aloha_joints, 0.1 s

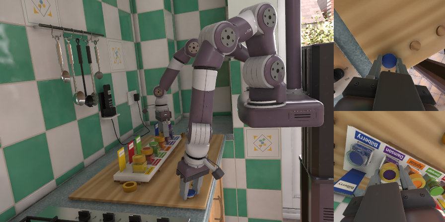R joints -6 49 23 71 0 37 149, 537 -141 98, 1 0 -100, -60 80 0, 51. L joints 44 8 88 73 64 21 -146, 308 327 34, 24 -21 -95, -65 -76 0, 41. Torso joints 883. Base. Camera 122 1064 443, 30 -94 -18, -95 -29 -10
[0.766, 0.136, 1.531, 1.270, 1.109, 0.363, -2.547, 0.43, -0.097, 0.863, 0.393, 1.231, 0.007, 0.643, 2.593, 0.54, 0.883, 0.000, 0.000, 0.000]

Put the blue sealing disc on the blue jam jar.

[0.766, 0.136, 1.531, 1.270, 1.109, 0.364, -2.548, 0.33, -0.098, 0.870, 0.389, 1.225, 0.008, 0.656, 2.601, 0.68, 0.883, 0.000, 0.000, 0.000]
